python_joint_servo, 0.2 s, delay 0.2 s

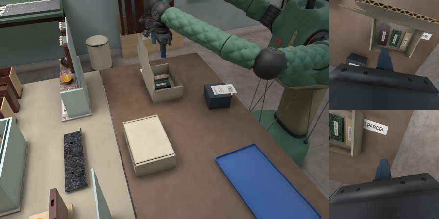R joints 120 46 -116 94 110 -78 11, 847 -283 162, 8 8 -99, 51 -86 -3, 0. L joints 105 23 -88 79 102 -100 58, 876 28 235, 0 0 -100, 2 -100 0, 0. Torso joints 454. Base. Camera 1163 1108 845, -19 -73 -65, -96 28 -2
right.servo_j([2.095, 0.801, -2.033, 1.637, 1.918, -1.359, 0.198])
right.gripper.move(0.000)
left.servo_j([1.830, 0.402, -1.535, 1.372, 1.773, -1.744, 1.009])
left.gripper.move(0.000)
torso.move(0.454)
base.move(0.000, 0.000, 0.000)

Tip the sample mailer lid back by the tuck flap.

right.servo_j([2.094, 0.800, -2.033, 1.637, 1.918, -1.359, 0.197])
left.servo_j([1.901, 0.282, -1.513, 1.105, 1.787, -1.836, 0.879])
